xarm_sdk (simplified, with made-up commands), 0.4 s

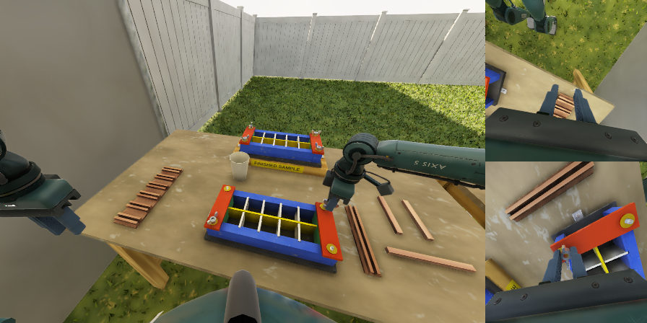R 434 -276 116, 0 0 -100, -87 50 0, 18. L 298 368 215, -1 0 -100, -2 100 0, 30. Base. Head 0 38. Camera 115 0 534, 79 0 -62, 0 -100 0
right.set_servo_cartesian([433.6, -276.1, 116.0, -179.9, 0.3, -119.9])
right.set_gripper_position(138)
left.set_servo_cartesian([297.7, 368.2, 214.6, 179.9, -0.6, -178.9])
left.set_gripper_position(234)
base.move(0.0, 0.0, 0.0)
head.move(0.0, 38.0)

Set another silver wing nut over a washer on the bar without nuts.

right.set_servo_cartesian([447.8, -271.3, 108.6, -179.7, -0.2, -119.9])
right.set_gripper_position(1)
left.set_servo_cartesian([297.9, 368.2, 214.5, 179.9, -0.6, -178.9])
base.move(0.0, -0.1, 0.0)
